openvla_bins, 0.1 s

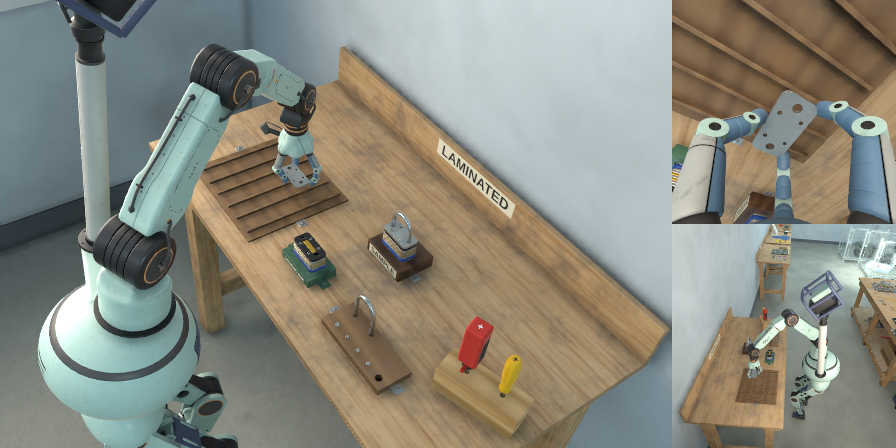R -105 -130 1875, -5 69 72, 84 -37 41, 68, tips 0 -29 147, 41 24 147, -42 23 147. Base. Camera 1317, 5 -70 -71

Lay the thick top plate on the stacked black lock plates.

131 140 114 128 128 128 94 128 128 128 128 128 128 128 128 128 128 128 128
